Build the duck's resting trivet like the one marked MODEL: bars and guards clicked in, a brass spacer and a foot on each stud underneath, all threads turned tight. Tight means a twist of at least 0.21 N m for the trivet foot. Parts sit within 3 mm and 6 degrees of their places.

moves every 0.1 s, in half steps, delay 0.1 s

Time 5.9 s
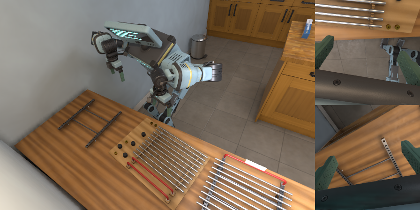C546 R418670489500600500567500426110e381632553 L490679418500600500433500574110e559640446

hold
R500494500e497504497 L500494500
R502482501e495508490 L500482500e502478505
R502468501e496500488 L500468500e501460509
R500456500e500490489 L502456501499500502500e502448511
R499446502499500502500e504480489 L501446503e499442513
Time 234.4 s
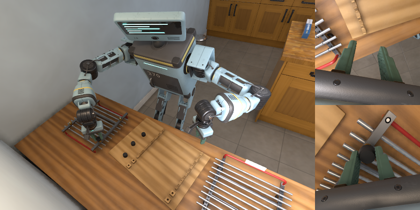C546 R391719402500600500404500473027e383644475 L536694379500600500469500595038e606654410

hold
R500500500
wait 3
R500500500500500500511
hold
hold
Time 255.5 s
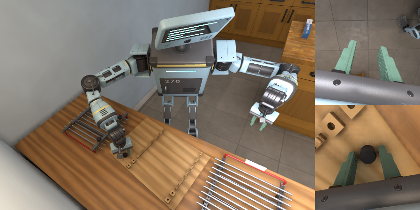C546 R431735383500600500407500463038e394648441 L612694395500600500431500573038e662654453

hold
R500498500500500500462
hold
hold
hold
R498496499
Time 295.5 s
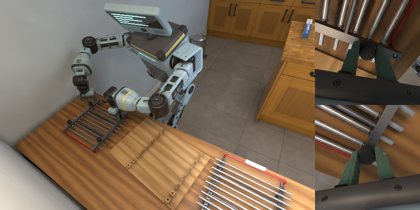C546 R358721481500600501400500493026e363642553 L417720443500600499548501588027e487660409

R499500497500548500500 L500500500500548500500
R498500499500536500500e501494498 L500500500500536500500
R498500499500534500500 L500500500500534500500
R498500499500534500500 L500500500502534501500
R498500499500540500500 L500500500502540501500
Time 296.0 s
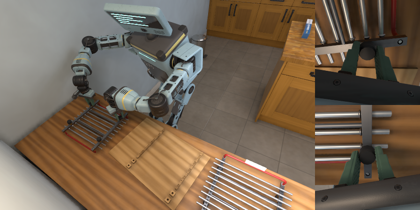C546 R358721481500600501407500536026e363642552 L417720443500600499581501558027e487659409

R498500499500564500500 L500500500500564500500
R498500499499590502500e501490498 L500500500500588500500e501488498
R498500499499600502500 L500500500499600502500
R498500499500598500500 L500500500499600502500
R500500500500500500500 L500500500500500500500
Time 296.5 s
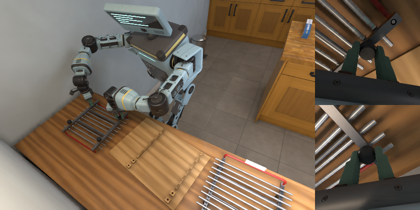C546 R358721480500600501454499589026e363640552 L417720443500600499599500490027e487658409

hold
hold
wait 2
R500500500500500500500
R500500500500512500500
R500500500500522500500
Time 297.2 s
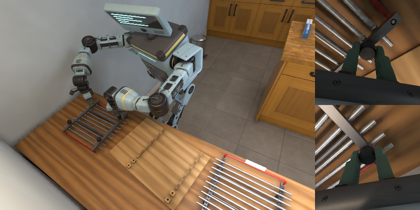C546 R358721480500600501448499585026e363641552 L417720443500600499600500499026e487658409

R500500500500520500500
hold
hold
L500500500500540500500e498490499
L500500500500582500500
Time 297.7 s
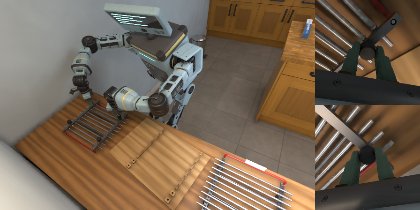C546 R358721480500600501456499590026e363641552 L417720443500600499600500495026e487657409

R500500500500500500500 L500500500500496500500
hold
hold
hold
hold
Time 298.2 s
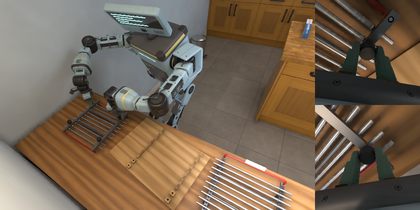C546 R358721480500600501456499590026e363641552 L417720443500600499599500488026e487658409

L500500500500512500500
L500500500500524500500
L500500500500520500500
hold
hold
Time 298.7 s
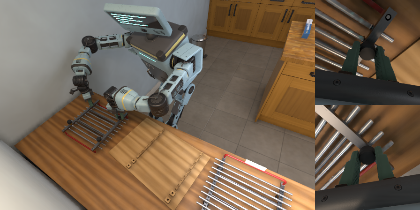C546 R358721480500600501456499590026e363641552 L417720443500600499598500479026e487658409

R500500500500500500512 L500500500500504500512
hold
hold
hold
R500496500 L500496500
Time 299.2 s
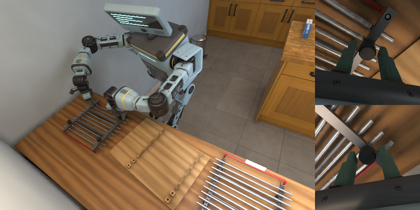C546 R358721480500600501456499590038e363641552 L417720443500600499597500477038e487658409

R500476500 L500476500
R498452499500494500500 L500454500500494500500
R496444499500468500500 L497448497500470500500
R493450495500438500500 L493454495500442500500e496472500
R486462492500420500500 L486462491500422500500
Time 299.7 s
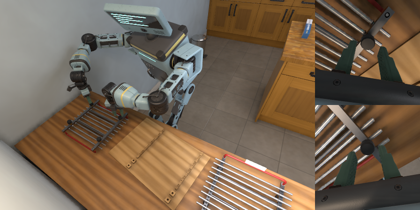C546 R357710480500600500436500577038e363636554 L417710443500600499600500500038e486653408

R480472490500410500500 L481472488501412498500
R478486490502406501500 L478484485501408498500
R475492488502406501500 L475488482500408500500e486492508
R478498490500406500500e502504488 L475494482498408499500
R482498491500406500500e502502488 L478496485498408499500
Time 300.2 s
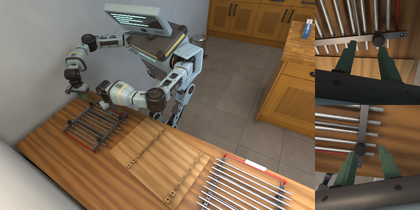C546 R351706477499600501400499510038e364637552 L411705439500600500572500570038e484651410

R484498492500406500500e502508490 L481500488500408500500
R484500492500404500500e501512492 L483500489500408500500
R482500491500404500500e502506488 L483500489500408500500
R480500490500406500500 L483500487500408500500
R480498490500406500500 L482500487500408500500
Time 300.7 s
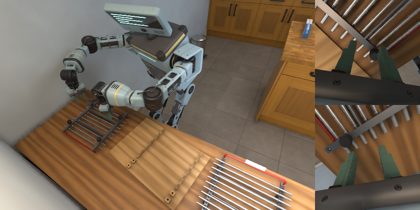C546 R346705475500600500437500422038e365639548 L406705435500600500484500599038e480651412

R480498490500406500500 L480500486500408500500
R478500490500406500500 L480500486500408500500
R479500488500406500500 L480498486500408500500e485496511
R479500488502404501500 L477498487500408500500e484494513
R477498487500404500500 L478498485500408500500e480496514
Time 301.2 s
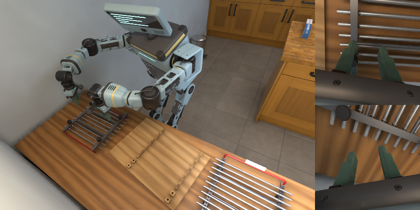C546 R341705472500600500512500401038e366642544 L401704432500600500419500558038e477651415

R477500487500408500500 L478500485501410498500e482500514
R478500490500414500500 L476498484500410500500e481500516
R484498492500430500500 L474498484498408499500e479500520
R490498494499452502500 L474500484500408500500e479498520
R494502498499476502500 L476502484500410500500
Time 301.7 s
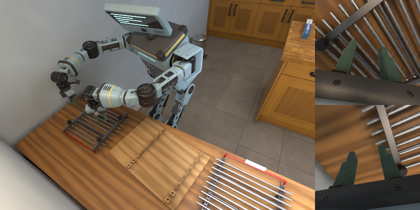C546 R335705469500600501579501439038e368644538 L393704427500600500406500467038e471651420

L477498482498416499500
L483500489500434500500
L488498493500456500500
L495500496500478500500
hold
